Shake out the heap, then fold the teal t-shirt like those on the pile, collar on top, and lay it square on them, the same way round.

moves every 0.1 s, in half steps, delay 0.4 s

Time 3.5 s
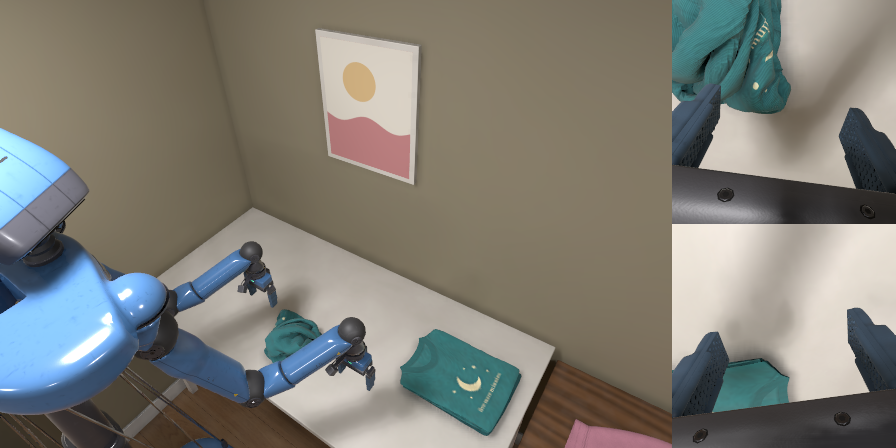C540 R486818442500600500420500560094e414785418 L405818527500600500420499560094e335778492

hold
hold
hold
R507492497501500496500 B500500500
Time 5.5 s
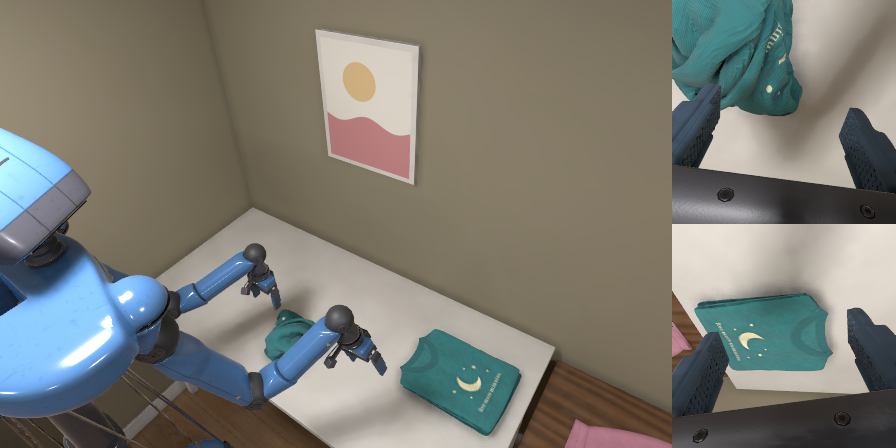C540 R497795438530595504424521561094e417784415 L408818524500600500421500561094e338779490

R456546535495470505500 L450488518509516485500
R451550539497468506500 L448486520509518483500
R453548539497468506500 L448486520509518483500
R455548537495468507500 L448486522509516483500
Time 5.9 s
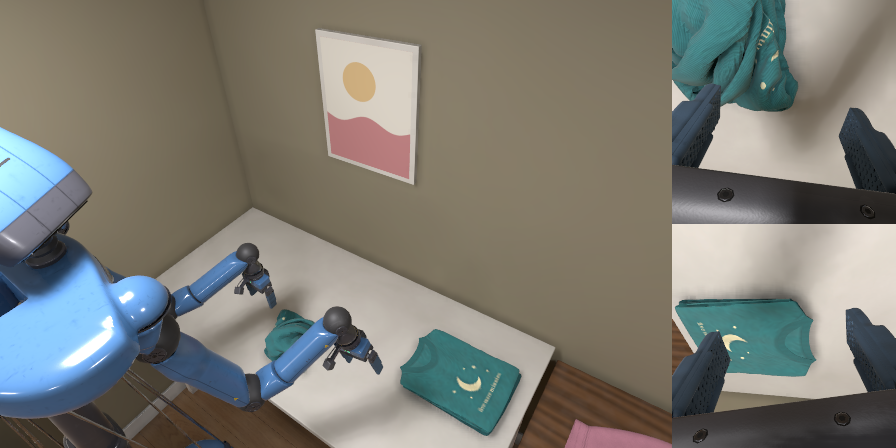C540 R493800441527596506417520553085e414786414 L403817526505600503424502565094e334781489

R455548537495468507500 L448486520509516483500
R453546537497468508500 L448486520509516485500
R453544537497466506500 L448486520509518485500
R455542537497466506500 L448486520509518483500
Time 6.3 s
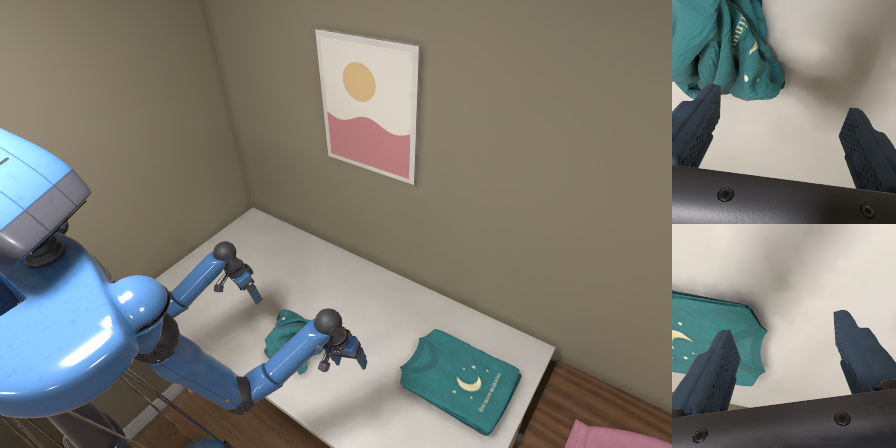C540 R482811450521597508406518530075e406788414 L392814530519598508434507575094e321787486

R454542535495468507500 L446486519509516483500
R456540533495468507500 L448486518509516483500
R456540533495468505500 L448486518509516483500
R456538533497468506500 L448484518509518483500
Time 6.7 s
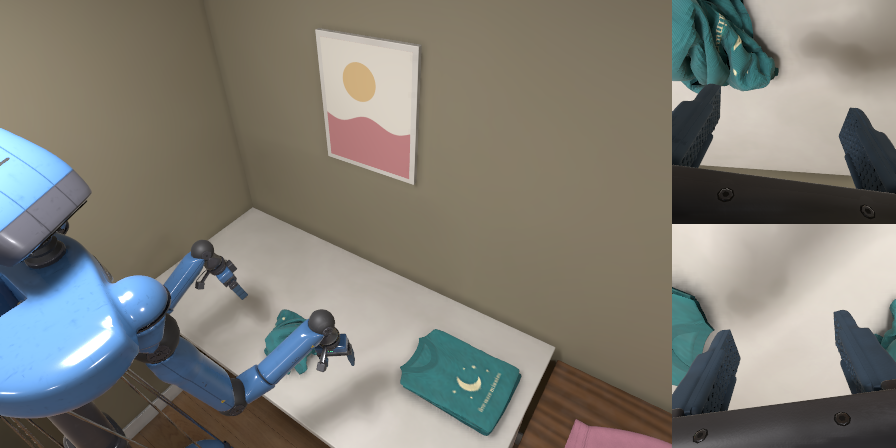C540 R472821458514599510401514505075e400790414 L381811535532594511446509584094e309791482

R458538534497468504500 L448484518509518485500
R460536534496468501500 L448484520509516483500
R458534534496468501500 L448486520509516483500
R458534532496466501500 L446486517509516483500
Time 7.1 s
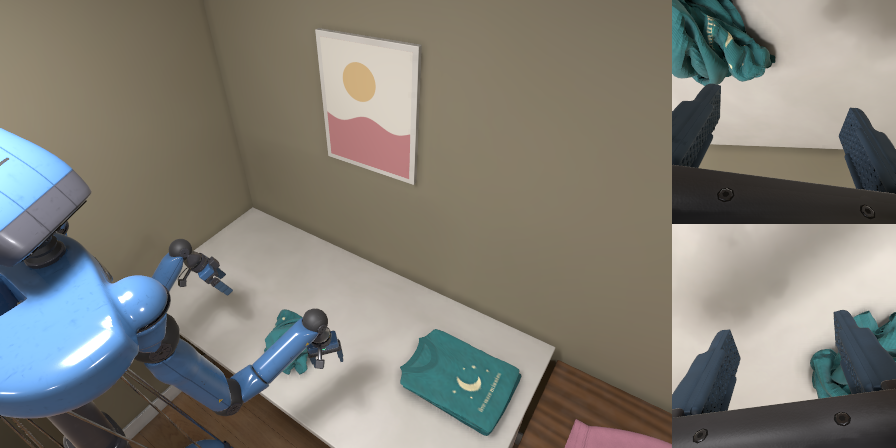C540 R464829465508599508402509483075e396791415 L370808538544589512457510590094e300793476

R458534532495466503500 L446484517509518483500
R460532532495468503500 L446484517509518485500
R460530532496468501500 L448484518509516485500
R460530532496468501500 L448484518507516483500
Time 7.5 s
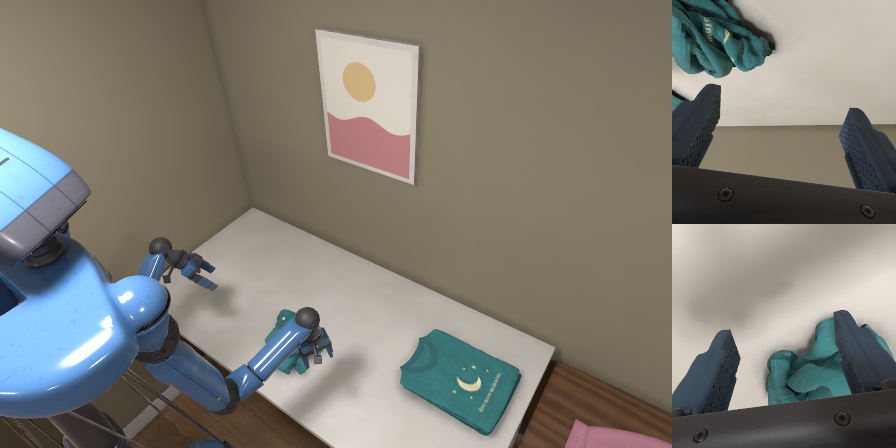C540 R455837472504600506409506459075e394791416 L359805542557582511470508595094e295794472

R463528528496468501500 L451486516507516485500
R467524525498472502500 L455486515508514487500
R476516520498480502500 L466490511506510489500
R484510512498486502500 L479494505503508492500
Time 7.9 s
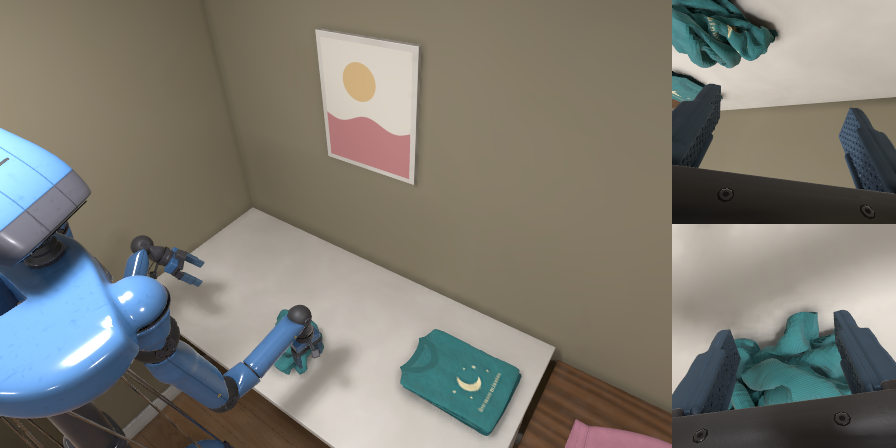C540 R444845480501600503424503435075e392791418 L346800547569572507486504599094e294794471

R493504505 L489496502
hold
hold
R500500500
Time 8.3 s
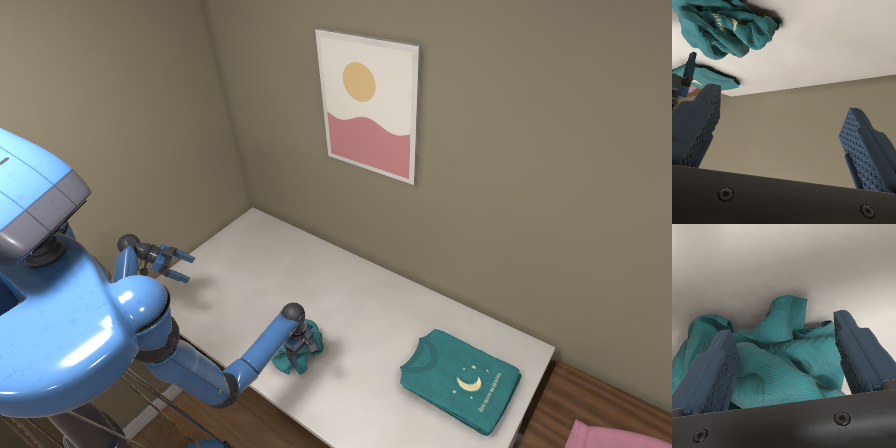C540 R438850486500600500437500422075e392791420 L337798549576565503495500600094e293793475

R498502500
R498514502
R498530502
R495548503
